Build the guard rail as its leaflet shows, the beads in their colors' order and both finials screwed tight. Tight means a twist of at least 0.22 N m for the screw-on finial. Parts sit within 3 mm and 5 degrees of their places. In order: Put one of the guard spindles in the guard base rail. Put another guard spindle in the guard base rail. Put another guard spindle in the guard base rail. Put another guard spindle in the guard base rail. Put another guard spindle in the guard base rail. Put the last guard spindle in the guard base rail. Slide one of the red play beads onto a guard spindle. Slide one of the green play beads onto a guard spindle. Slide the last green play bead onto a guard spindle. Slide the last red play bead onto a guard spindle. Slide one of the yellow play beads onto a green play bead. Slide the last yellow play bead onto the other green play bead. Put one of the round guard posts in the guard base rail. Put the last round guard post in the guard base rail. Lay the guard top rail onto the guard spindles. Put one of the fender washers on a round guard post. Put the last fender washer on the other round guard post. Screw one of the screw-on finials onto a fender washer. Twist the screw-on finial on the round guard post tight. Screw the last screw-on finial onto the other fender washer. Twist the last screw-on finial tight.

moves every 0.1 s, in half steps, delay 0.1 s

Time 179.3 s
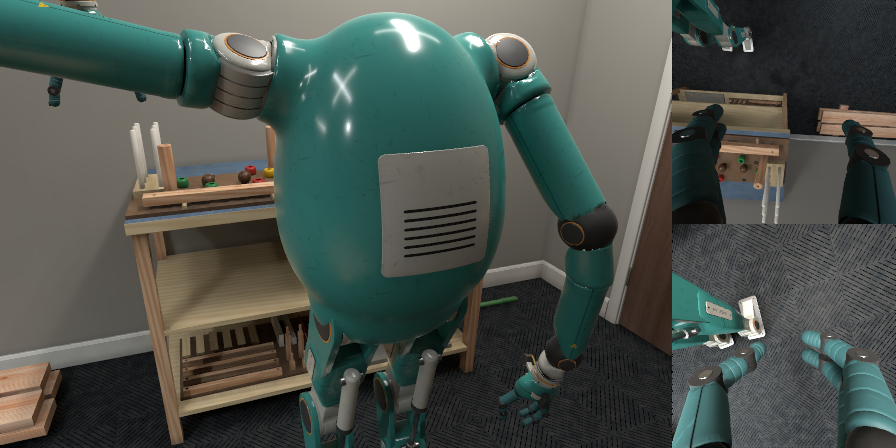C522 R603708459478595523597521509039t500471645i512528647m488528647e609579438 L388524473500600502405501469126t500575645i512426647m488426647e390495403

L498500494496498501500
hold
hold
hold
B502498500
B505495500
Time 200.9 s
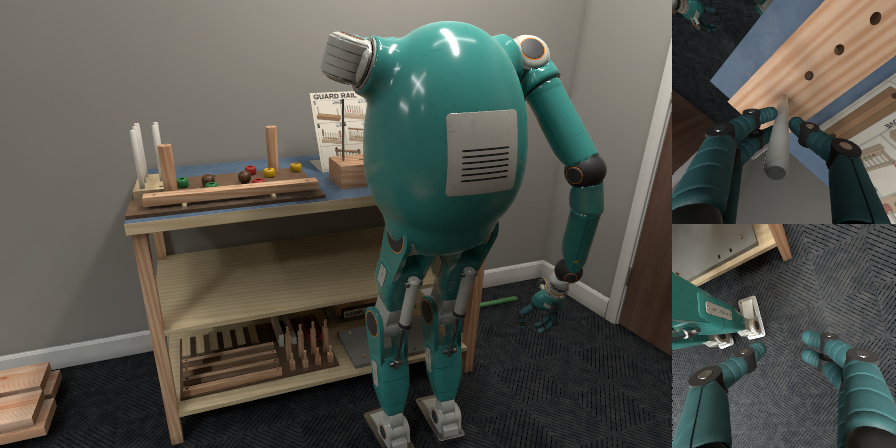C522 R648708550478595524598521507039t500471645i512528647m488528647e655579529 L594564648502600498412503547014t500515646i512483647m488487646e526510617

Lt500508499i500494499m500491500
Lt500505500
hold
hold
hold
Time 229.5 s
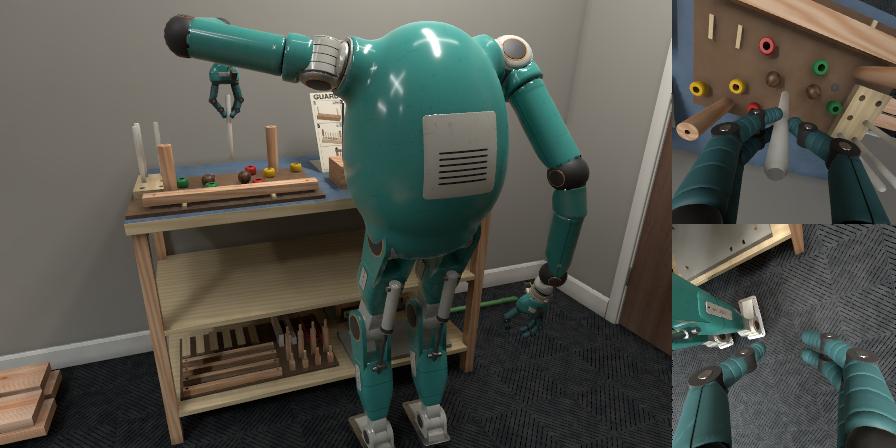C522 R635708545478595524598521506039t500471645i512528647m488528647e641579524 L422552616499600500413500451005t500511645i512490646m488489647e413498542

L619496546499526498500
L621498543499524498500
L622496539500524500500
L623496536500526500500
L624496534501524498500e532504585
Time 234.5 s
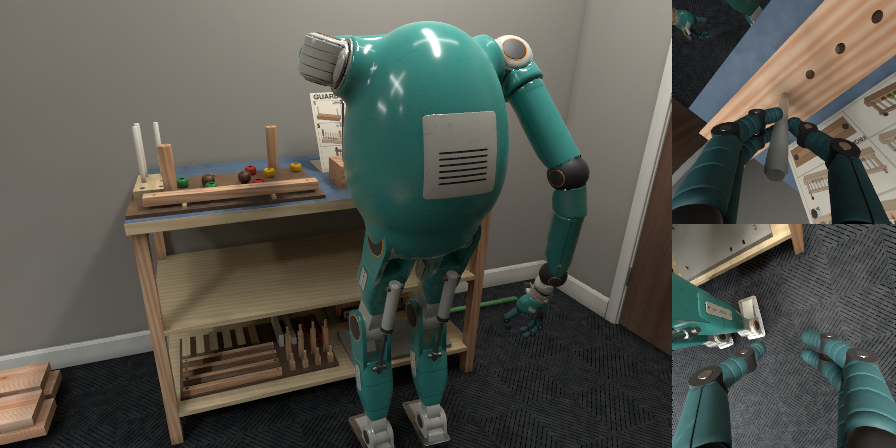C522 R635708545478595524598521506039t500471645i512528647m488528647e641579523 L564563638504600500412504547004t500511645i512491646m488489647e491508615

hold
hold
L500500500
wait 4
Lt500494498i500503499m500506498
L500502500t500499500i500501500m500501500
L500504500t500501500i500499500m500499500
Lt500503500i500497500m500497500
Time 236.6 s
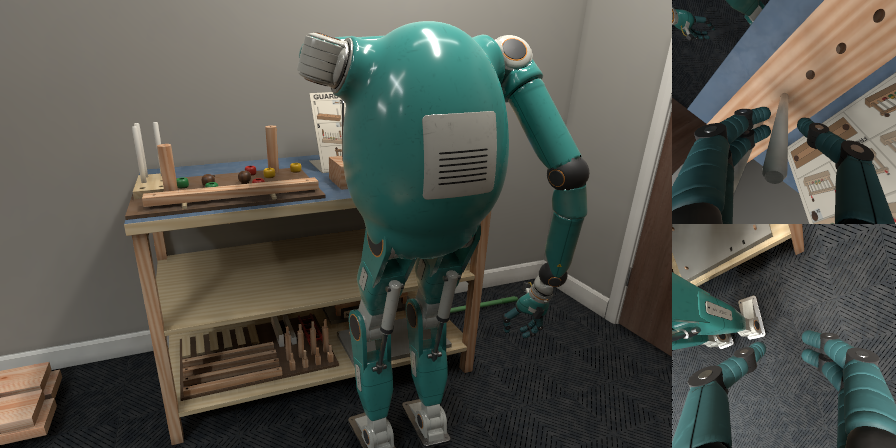C522 R635708545478595524598521506039t500471645i512528647m488528647e641579523 L564563638504600500412504547029t500524646i512477647m488478647e491508615

L500456500
L500430500
L498416499500496500500t500503500i500497500m500497500
L494420500500488500500
L473434499499476502500i500498500
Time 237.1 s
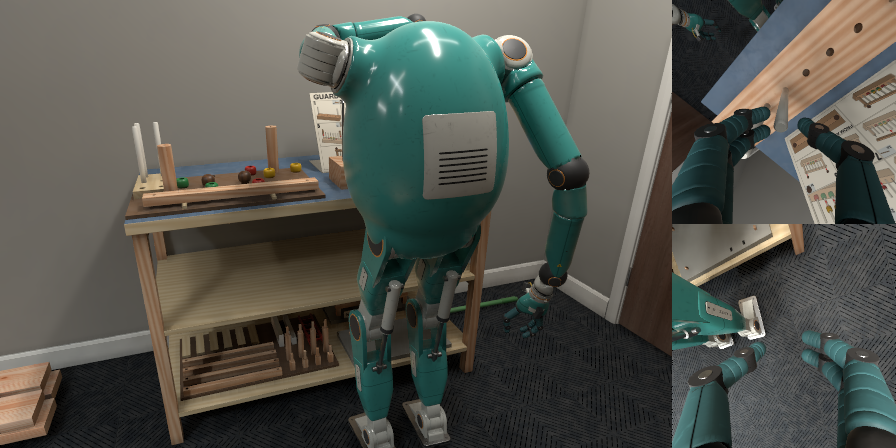C522 R635708545478595524598521506039t500471645i512528647m488528647e641579523 L564546638504600500410504543033t500525646i512476647m488476647e492499614

L437450498499464502500e446468491
L406468495500462500500e414480487
L383482495498464501500e396492481
L375490495498470501500
L375496495499474502500
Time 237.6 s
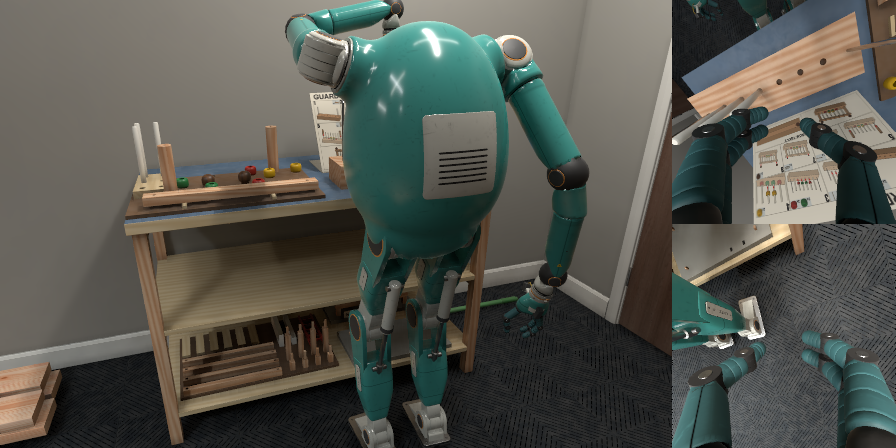C522 R635708545478595524598521506039t500471645i512528647m488528647e641579523 L538537637504600501401504513035t500526646i512475647m488475647e469495610

L374498493499476502500
L372504494499480502500
L372506494498482501500
L372506494498482501500e411504436
L374506493499482502500
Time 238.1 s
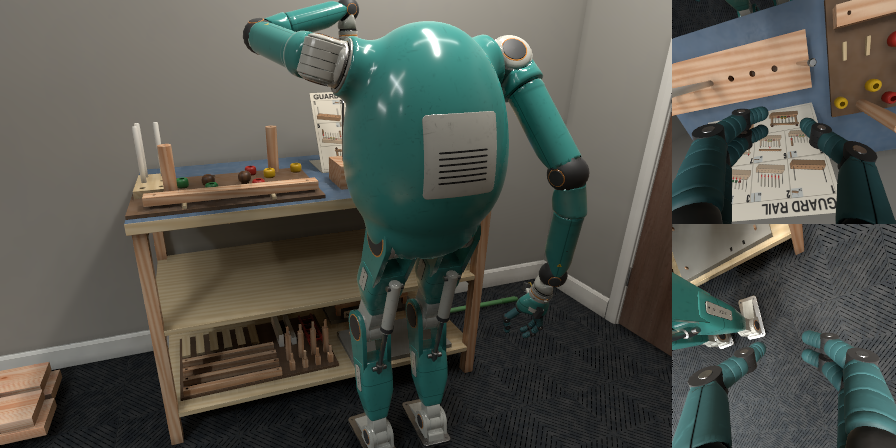C522 R635708545478595524598521506039t500471645i512528647m488528647e641579523 L500538635503600500400503491035t500526646i512475647m488475647e442498596

L374506493501482502500
L375510495499480502500
L373508496499476502500
L375508495499474502500
L374508493501474502500
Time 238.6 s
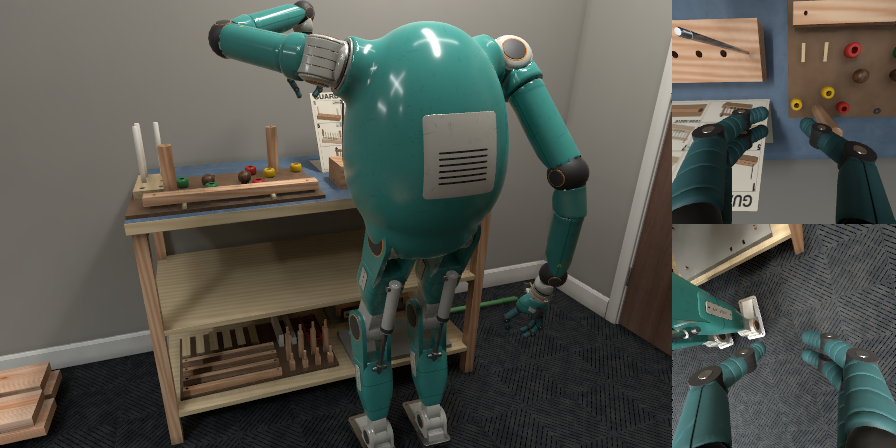C522 R635708545478595524598521506039t500471645i512528647m488528647e641579523 L470540634502600500404502473035t500526646i512475647m488475647e425500577

L372510494501474502500e465496435
L375508495500474500500
L375508495498474501500
L373508496499474502500
L374510493501474502500
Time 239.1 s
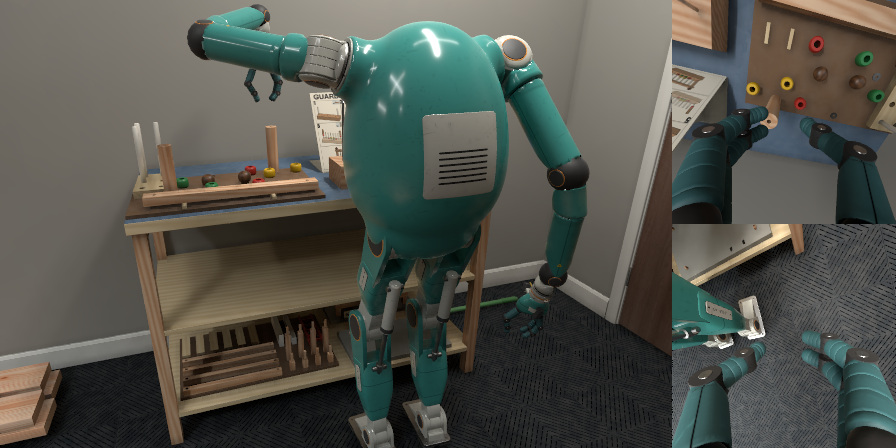C522 R635708545478595524598521506039t500471645i512528647m488528647e641579523 L435542633502600500413501450035t500526646i512475647m488475647e417500562

L374508493501474502500
L374508493501474502500
L377508495499474502500e501498496
L389508496499476502500
L411506498501482504500
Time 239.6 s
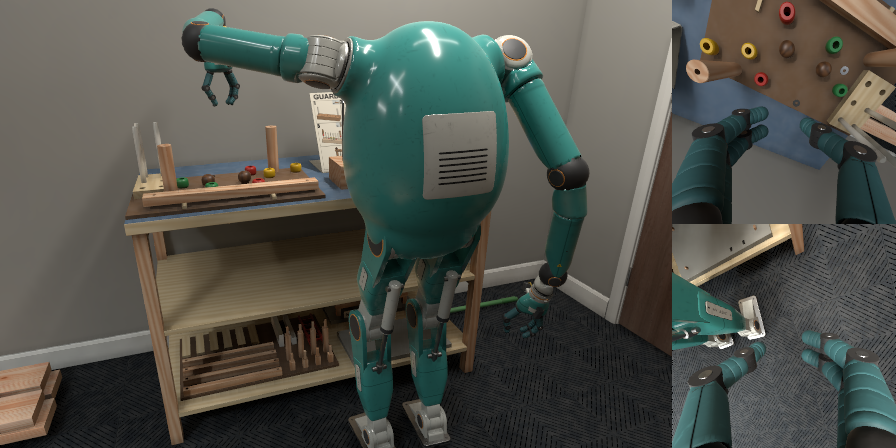C522 R635708545478595524598521506039t500471645i512528647m488528647e641579524 L402544631501600500428501431035t500526646i512475647m488475647e416500560

L438506500501488502500
L463502499501492502500
L484500500
L494500502501498502500
hold
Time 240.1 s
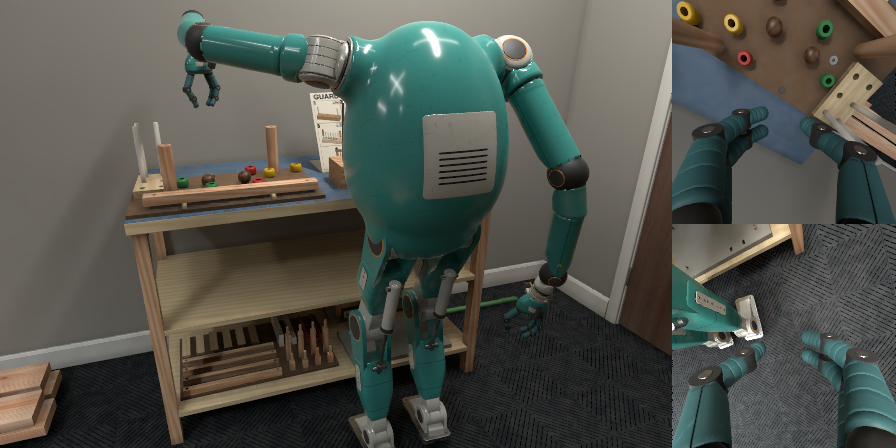C522 R635708545478595524598521506039t500471645i512528647m488528647e641579523 L392545631500600500433500426035t500526646i512475647m488475647e417501562

hold
hold
B500501500
B500505500
B500512500
B499519500
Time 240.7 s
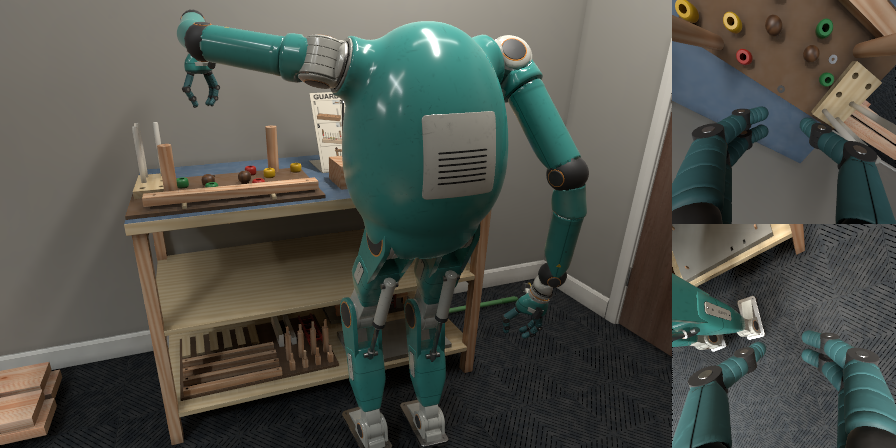C522 R633708545478595524598521506039t500471645i512528647m488528647e639579523 L391545631500600500433500426035t500526646i512475647m488475647e415501561

B499524501
B499528501
B500532501
B500534500
B499534500
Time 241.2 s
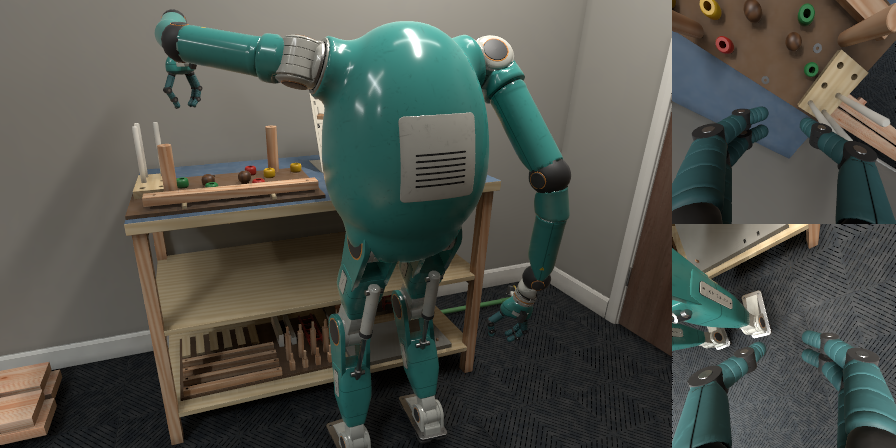C522 R618708540478595524598521506039t500471645i512528647m488528647e624579518 L375545625500600500433500426035t500526646i512475647m488475647e400501556

B499534501
B499532501
B499529501
B499524500
B500519500
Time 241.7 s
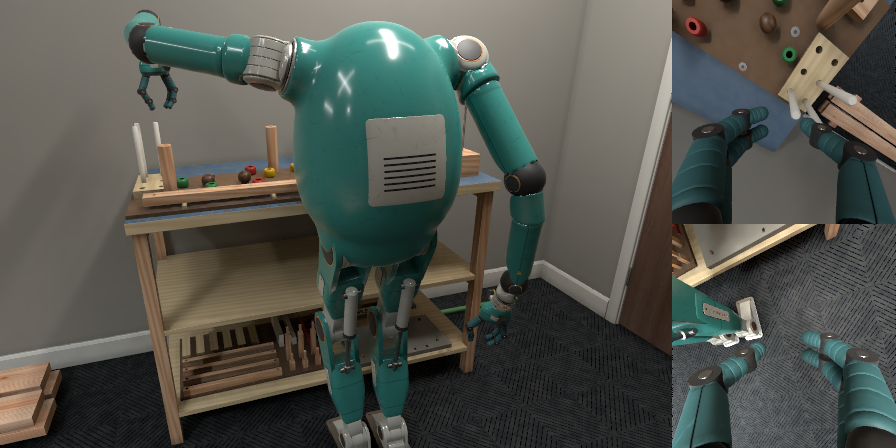C522 R602708534478595524598521507039t500471645i512528647m488528647e609579513 L359545619500600500433500426035t500526646i512475647m488475647e384501550

B500513500
B500507500
hold
hold
hold
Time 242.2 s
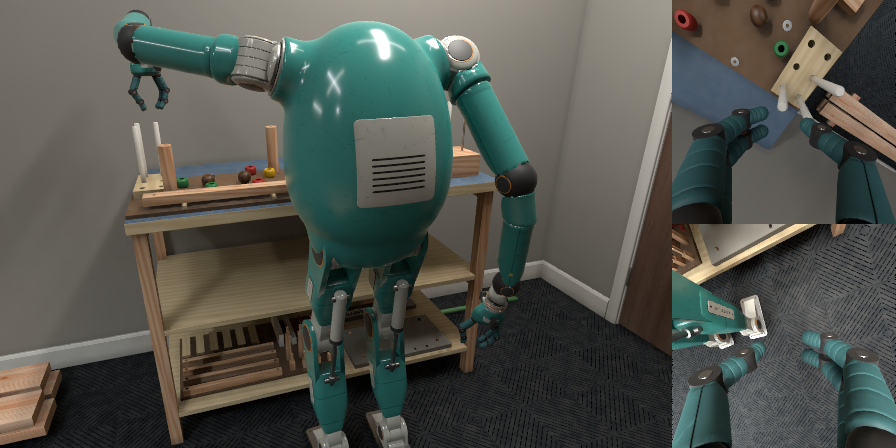C522 R599708533478595524598521507039t500471645i512528647m488528647e605579511 L356545618500600500433500426035t500526646i512475647m488475647e381501549

hold
hold
L498518501
L501534502
L500536500
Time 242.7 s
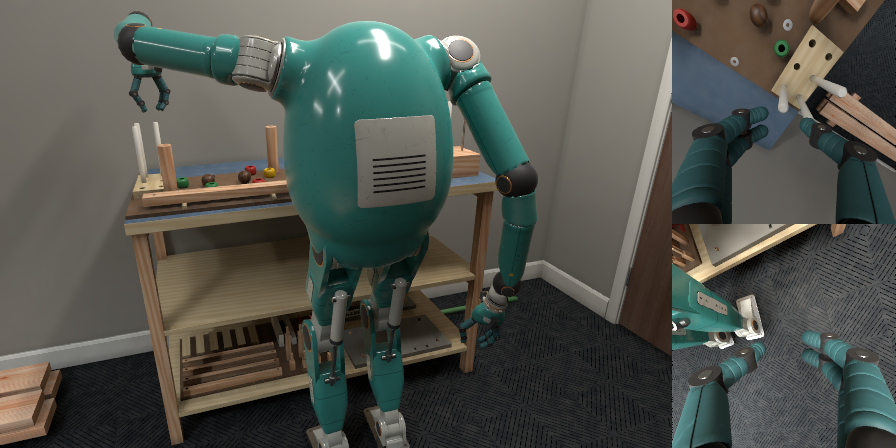C522 R599708533478595524598521507039t500471645i512528647m488528647e605579512 L356549618500600500433500426035t500526646i512475647m488475647e381503549

L500524500
L500512500
L500506500
hold
hold
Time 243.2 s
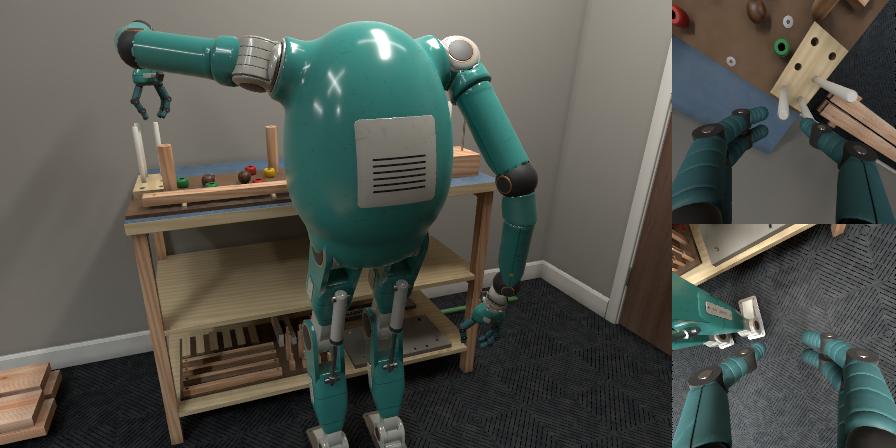C522 R599708533478595524598521507039t500471645i512528647m488528647e605579512 L355552618500600500433500426035t500526646i512475647m488475647e380504548

hold
L499514498
L501530496
L499552496
L499564498
L500568500501502502500
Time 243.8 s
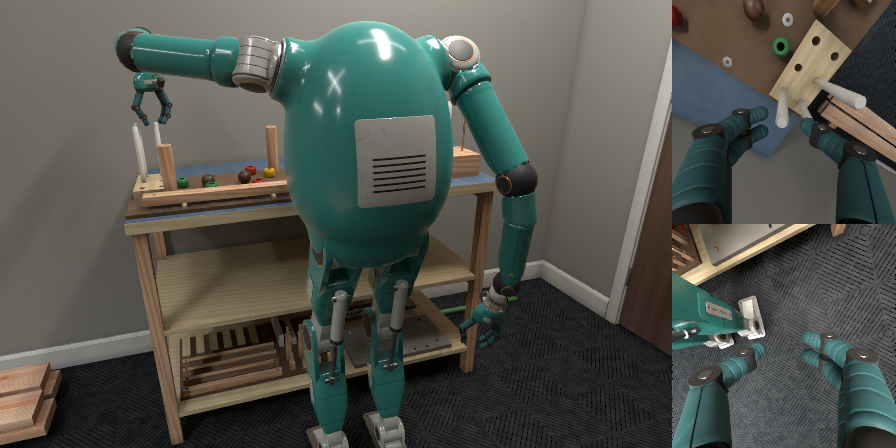C522 R599708533478595524598521507039t500471645i512528647m488528647e605579512 L355560617500600500433500426035t500526646i512475647m488475647e379508547

L501560502
L500540500500500500500
L500522500
L500510500
hold
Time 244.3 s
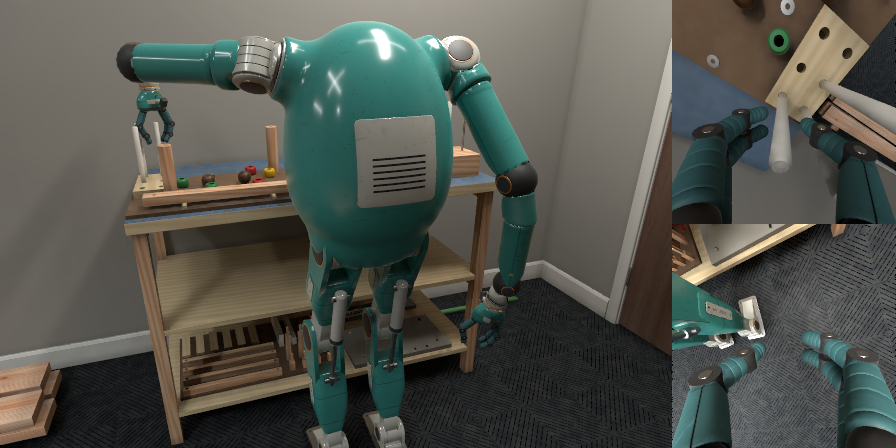C522 R599708533478595524598521507039t500471645i512528647m488528647e605579512 L355572618499600500433500426035t500526646i512475647m488475647e379512547

hold
Lt500496500i500504500m500505500
Lt500495500i500505500m500506500
Lt500495500i500505500m500506500
Lt500495500i500505500m500506500
Lt500495500i500505500m500506500
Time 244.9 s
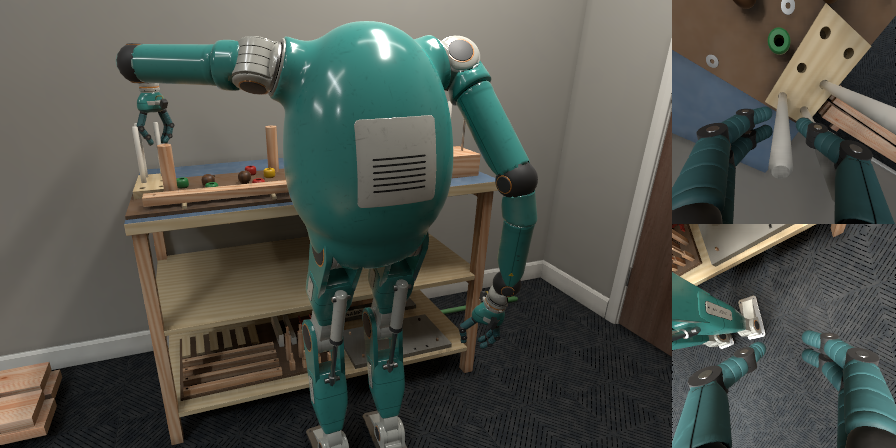C522 R599708533478595524598521507039t500471645i512528647m488528647e605579512 L355572618499600500433500426024t500521646i512480647m488481647e379513547

Lt500495500i500505500m500506500
Lt500495500i500505500m500506500
Lt500495500i500505500m500506500
Lt500495500i500505500m500506499
Lt500495500i500505500m500506499
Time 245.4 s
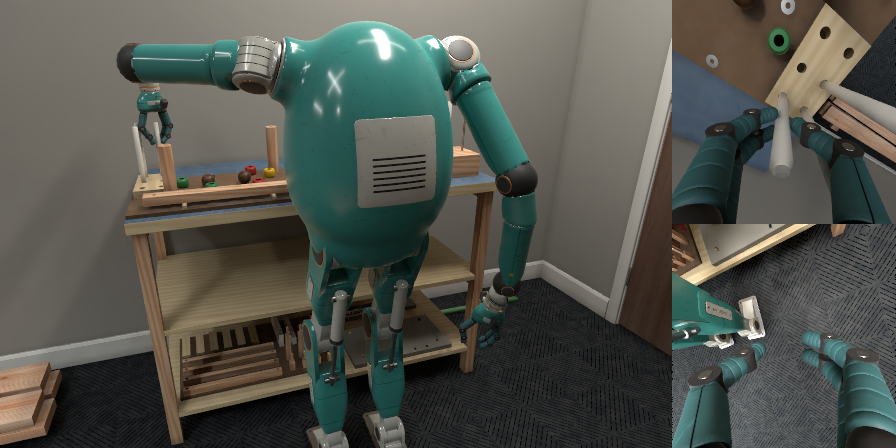C522 R599708533478595524598521507039t500471645i512528647m488528647e605579512 L355572618499600500433500426009t500514646i512487647m488489647e379512547

Lt500499500i500501500m500506500
Lt500496498i500503499m500503499
Lt500492496i500506497m500505497
Lt500490495i500507496m500505496
Lt500492497i500506498m500504498
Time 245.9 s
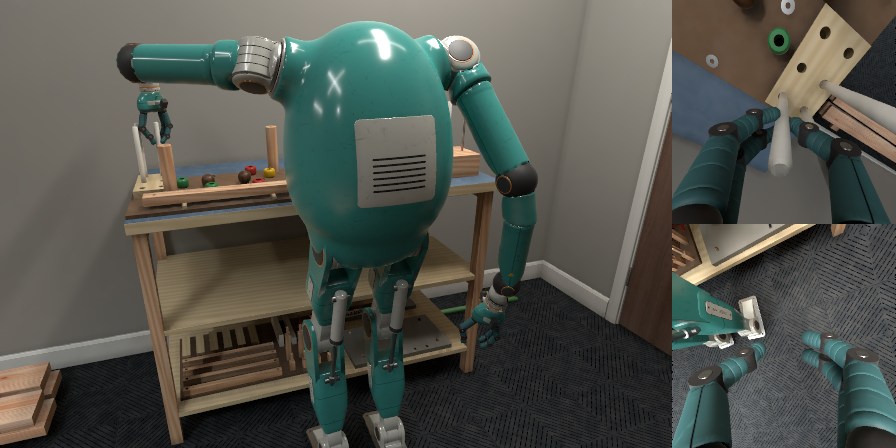C522 R599708533478595524598521507039t500471645i512528647m488528647e605579512 L355572618499600500433500426005t500512645i512488646m488492646e379512547

L500498500i500506498
L500486500
L500468500m500505498
L504454499500506500500t500493497i500507497
L513446501500514500500e501472498
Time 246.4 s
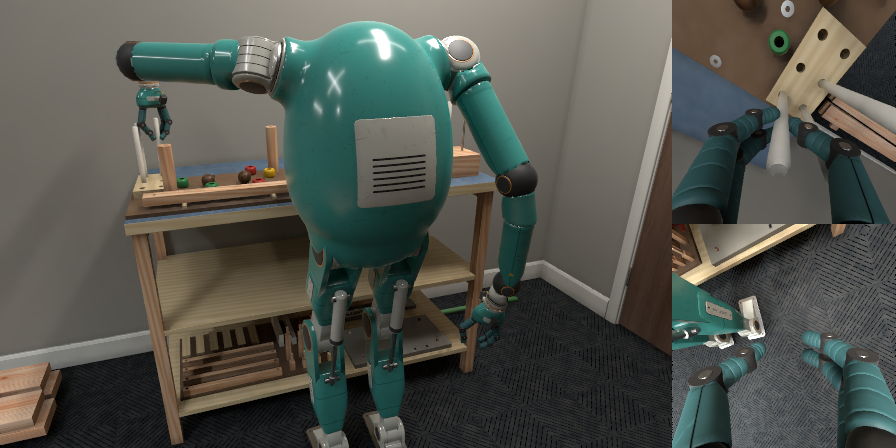C522 R599708533478595524598521507039t500471645i512528647m488528647e605579512 L356566618499600500431500427005t500512645i512488647m488492646e379510546

L542444504500524500500e500470494
L574448508500530500500t500492497i500507497e500474492
L601458509498530501500m500506498
L618464511498528499500t500491496i500508497
L625470511499524498500i500509497
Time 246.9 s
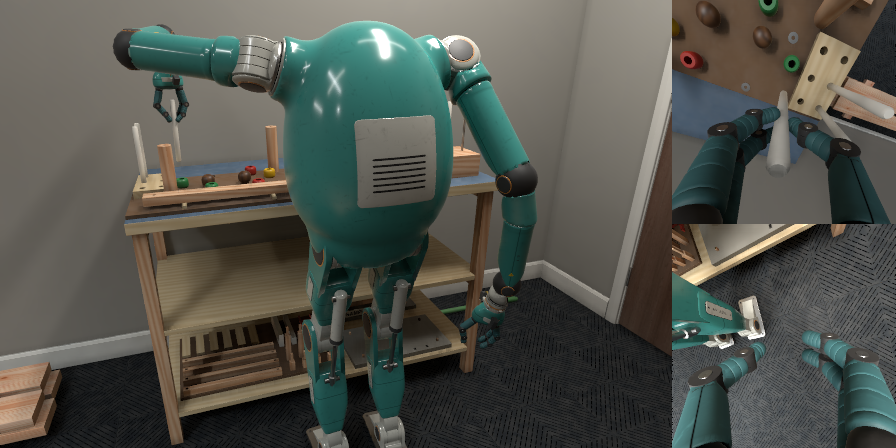C522 R599708533478595524598521507039t500471645i512528647m488528647e605579511 L380553620499600500414499449005t500512645i512488646m488492646e379504545

L627472512499520498500t500490496m500507498
L629478512499518498500m500507497
L629480512500516500500e517490541
L629482512500514500500
L627482512499514498500
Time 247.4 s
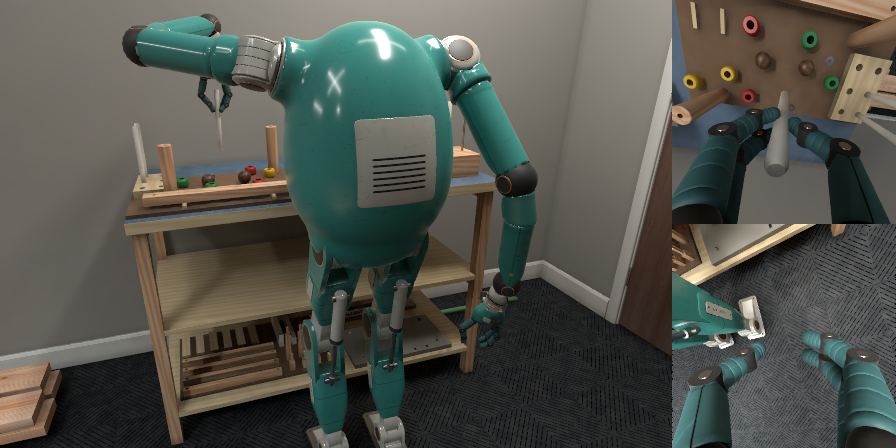C522 R599708533478595524598521507039t500471645i512528647m488528647e605579511 L412547622498600500408499461004t500511645i512488647m488493646e383502555

L629484512499514498500
L629484512499516498500
L627484512499518498500
L627484512499520498500e556488572
L629484512500522500500e566482572
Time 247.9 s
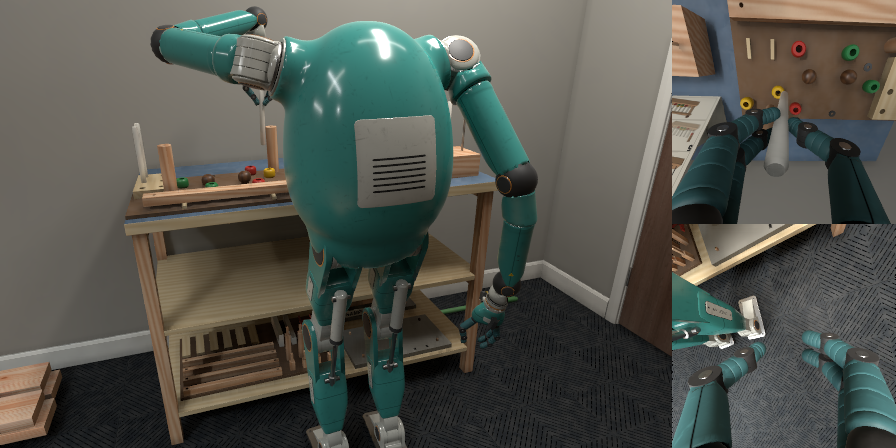C522 R599708533478595524598521507039t500471645i512528647m488528647e605579512 L447543625499600500403499476004t500511645i512488647m488493646e396501574

L629486510500522500500e573468566
L629484512499522498500e580464562
L629486512499520498500e588476560
L627486512502518499500
L629486510502516499500
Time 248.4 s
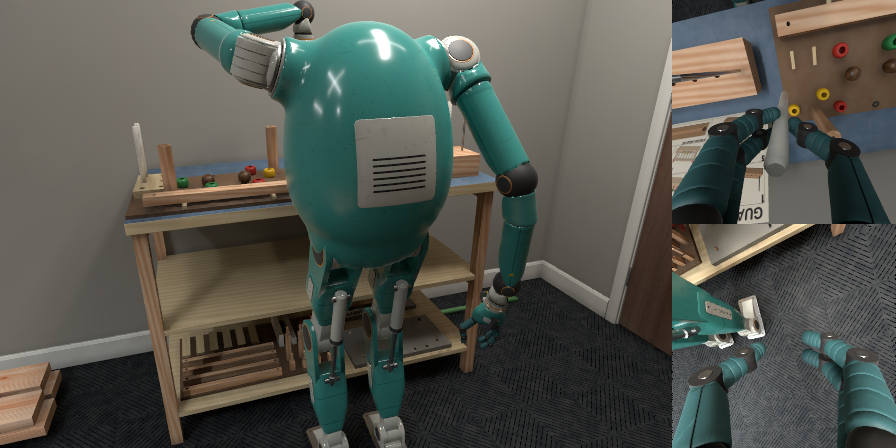C522 R599708533478595524598521507039t500471645i512528647m488528647e605579512 L482539628499600500400499496004t500511645i512488647m488493646e419494591

L629490510499516498500
L629492512499516498500
L627494512502518499500i500510496m500505498
L629498512502520499500e622488516
L631504511501522498500e628490506
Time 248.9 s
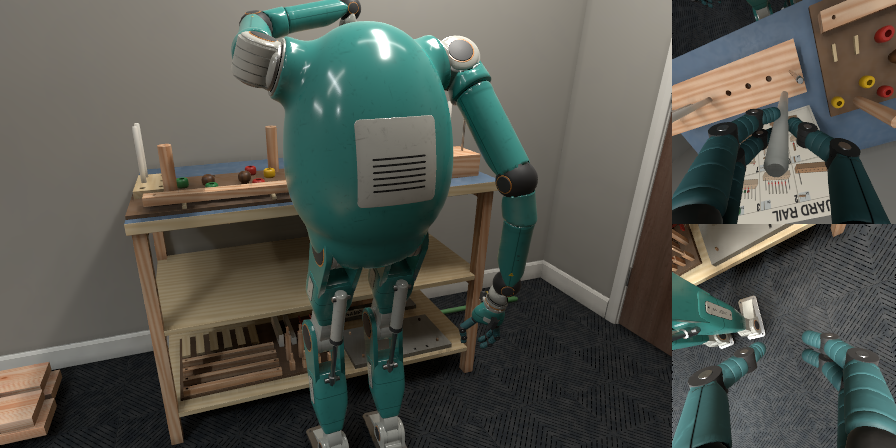C522 R599708533478595524598521507039t500471645i512528647m488528647e605579512 L521537632499600500401499514004t500511645i512488646m488492646e451492600

L629512512499524498500
L625524511501528498500
L616538509502532499500
L583554508502534499500
L551564505501534498500
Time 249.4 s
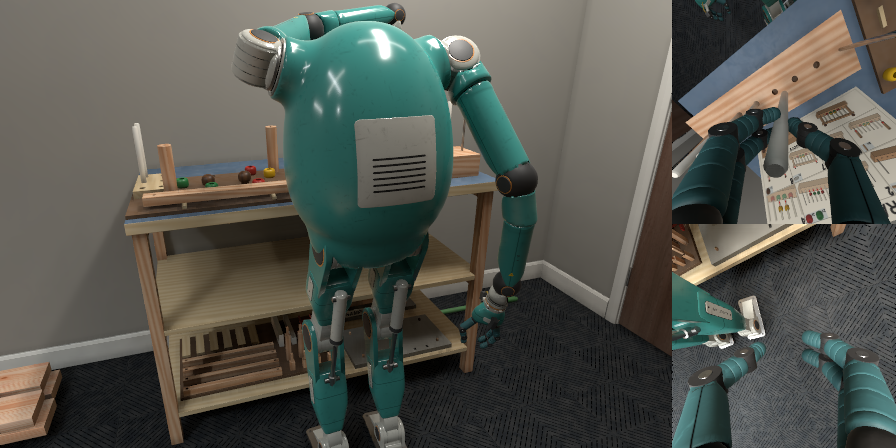C522 R599708533478595524598521507039t500471645i512528647m488528647e605579512 L548545634499600500408499538004t500511645i512488646m488492646e485496596

L522550507501522498500
L505530503
L498514501
L498506501
hold
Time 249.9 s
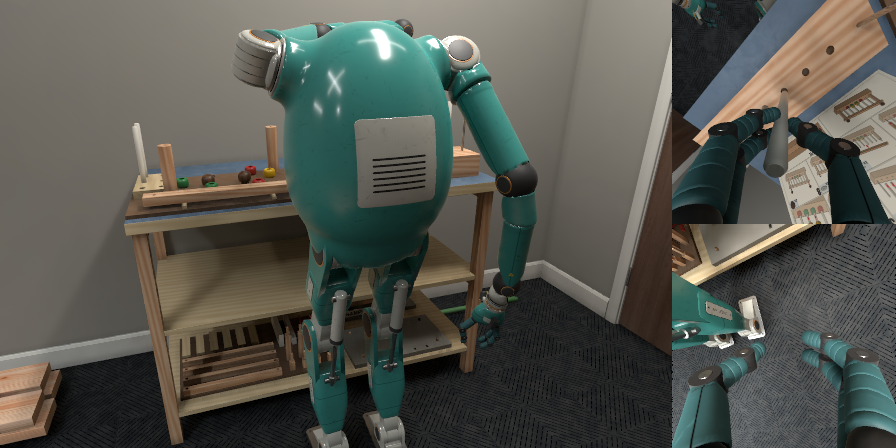C522 R599708533478595524598521507039t500471645i512528647m488528647e605579512 L551553634500600500412500547004t500511645i512488646m488492646e487501595

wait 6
L500502500
L501508498
L500510494
L500510494
L499510498
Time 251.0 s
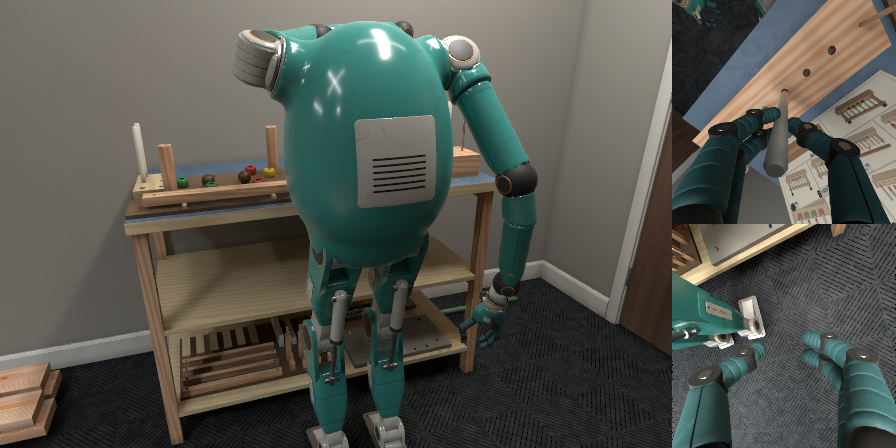C522 R599708533478595524598521507039t500471645i512528647m488528647e605579512 L551555634500600500412500547004t500511645i512488646m488492646e486502596

L500512500
L498512501
L498512501499500498500
L496510501
L497510503499500498500e493500504
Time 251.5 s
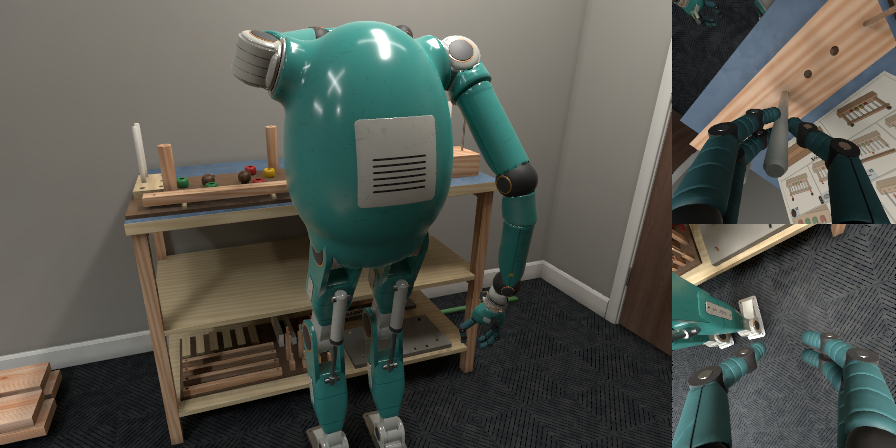C522 R599708533478595524598521507039t500471645i512528647m488528647e605579512 L550558634501600500412501547004t500511645i512488646m488492646e485504597

L497510503499500496500e491500504
L496510501
L496510501498500499500
L498512501498500499500
L500512500
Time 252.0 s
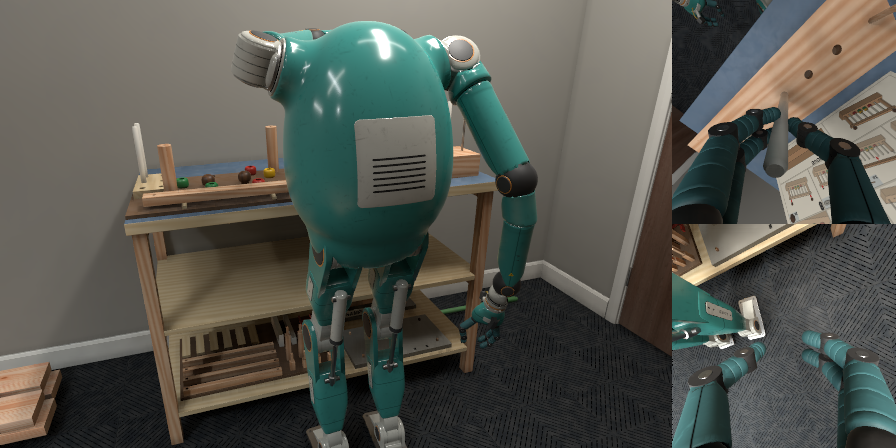C522 R599708533478595524598521507039t500471645i512528647m488528647e605579512 L549561634503600499412503547004t500511645i512488646m488492646e483505597

L499510502
L500510500
hold
hold
hold
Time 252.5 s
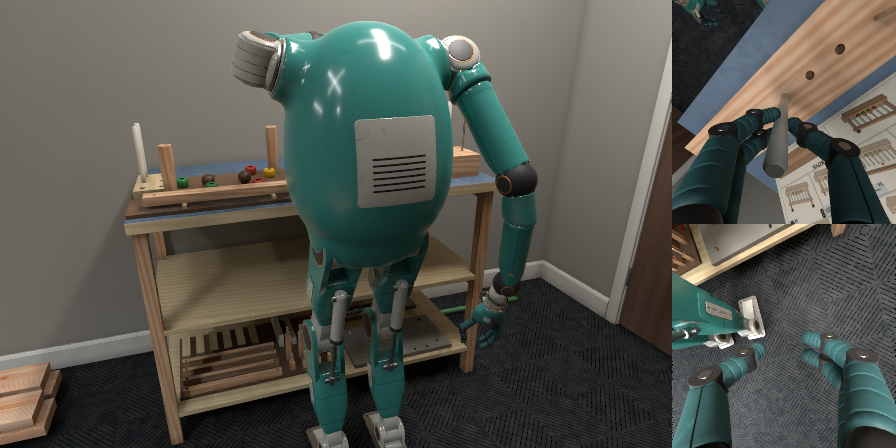C522 R599708533478595524598521507039t500471645i512528647m488528647e605579512 L549563634503600499412503547004t500511645i512488646m488492646e483506597

Lt500495498i500505498m500502499
Lt500501500i500501500m500501500
Lt500502500i500498500m500499500
Lt500503500i500497500m500497500
Lt500503500i500496500m500495500
Lt500508500i500492500m500488500
Lt500510500i500490500m500486500
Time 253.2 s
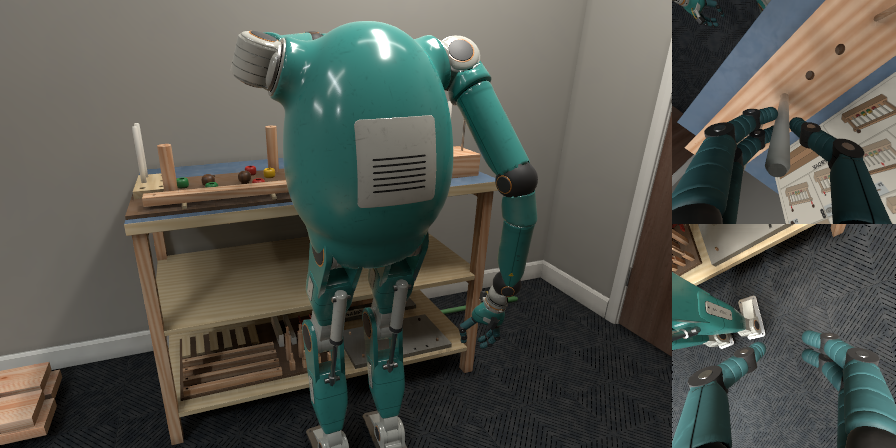C522 R599708533478595524598521507039t500471645i512528647m488528647e605579512 L549563634503600499412503547014t500516645i512484647m488487646e483506598

Lt500507500i500494500m500490500
hold
Lt500501500
hold
hold
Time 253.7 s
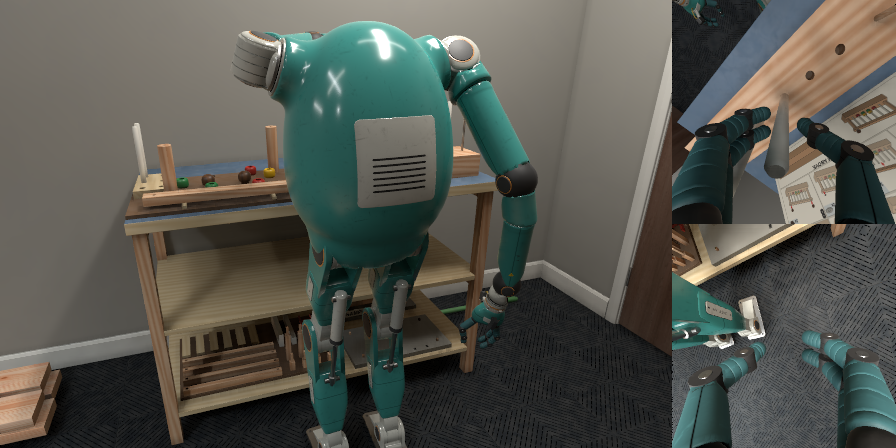C522 R599708533478595524598521507039t500471645i512528647m488528647e605579512 L549563634503600499412503547029t500523645i512477647m488478646e483506598

L500492500
L500478500
L500454500
L500428500
L496416501500496500500t500503500i500497500m500497500
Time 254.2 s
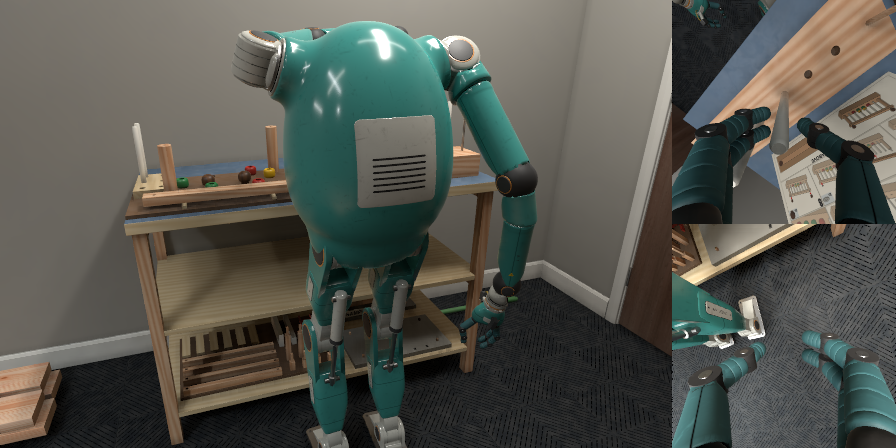C522 R599708533478595524598521507039t500471645i512528647m488528647e605579512 L549554634503600499412503547029t500523645i512477647m488478646e483501597

L494420500500488500500
L470436497500476500500i500498500e472460503
L436454494501464502500e425468515
L402470490498462501500e392480520
L382482489498466501500e374492516
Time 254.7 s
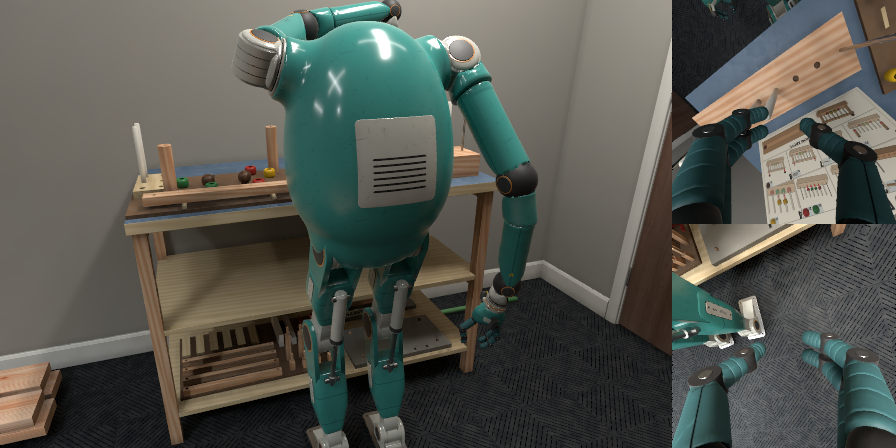C522 R599708533478595524598521507039t500471645i512528647m488528647e605579511 L537538633503600500403503524035t500526645i512475647m488475646e470492599

L375488487500470500500e370496507
L375498487498474501500e373504498
L373500488499478502500
L373500488499480502500
L373504488498482501500
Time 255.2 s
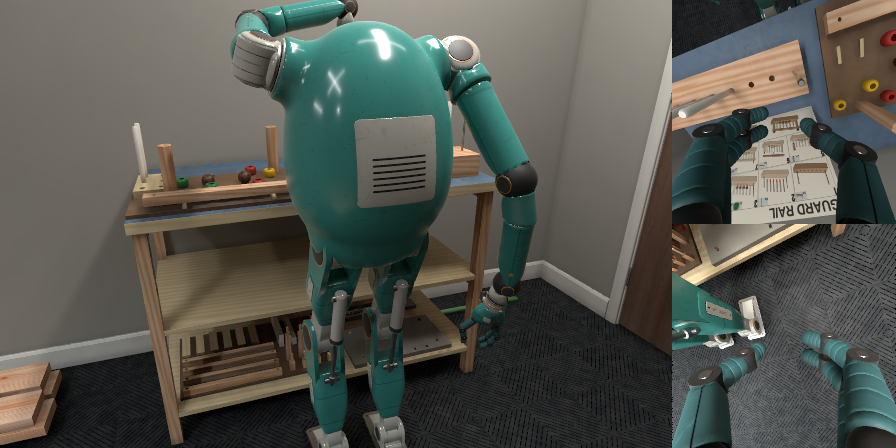C522 R599708533478595524598521507039t500471645i512528647m488528647e605579512 L499537629503600501400503499035t500526645i512475647m488475646e435493597

L373506488498482501500
L373508488498482501500e397506452
L375508487499482502500
L375508487499480502500
L375506487498476501500
